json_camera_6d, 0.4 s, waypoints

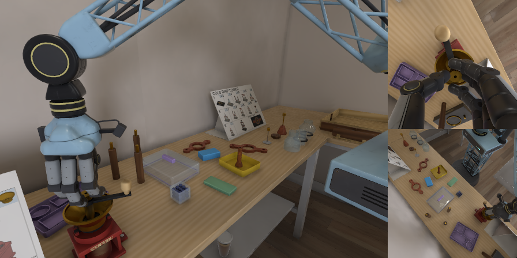R -241 136 469, 1 94 33, 8 33 -94, 20, tips 0 -17 174, 30 1 172, 0 27 180, -30 2 172. Camera 467, -1 -94 -34
{"arm": {"position": [-0.241, 0.136, 0.469], "rotation": [0.996, -0.040, 0.074, 0.083, 0.329, -0.941], "gripper": 0.020, "thumb": [0.000, -0.017, 0.174], "index": [0.030, 0.001, 0.172], "middle": [0.000, 0.027, 0.180], "ring": [-0.030, 0.002, 0.172]}}

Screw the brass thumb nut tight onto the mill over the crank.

{"arm": {"position": [-0.239, 0.137, 0.465], "rotation": [0.758, 0.216, -0.616, -0.653, 0.258, -0.712], "gripper": 0.006, "thumb": [0.000, 0.006, 0.164], "index": [0.030, 0.002, 0.173], "middle": [0.000, -0.004, 0.168], "ring": [-0.030, 0.002, 0.173]}}
